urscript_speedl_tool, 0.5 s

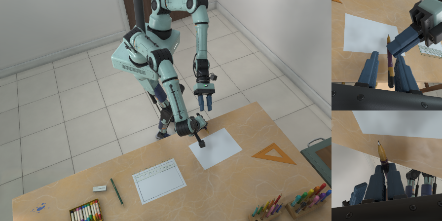R 79 1061 737, 39 74 54, -75 60 -29, 10. L 99 1025 811, 2 46 -89, -94 -29 -17, 30. Camera 1882, -7 78 62, 100 10 0

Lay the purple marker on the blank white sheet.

speedl(in_tool([0.007, -0.009, 0.003, 0.13, 0.08, 0.15]), a=5) # right
rq_move(255) # right
speedl(in_tool([-0.002, 0.004, 0.024, 0.00, 0.00, 0.00]), a=5) # left
rq_move(173) # left
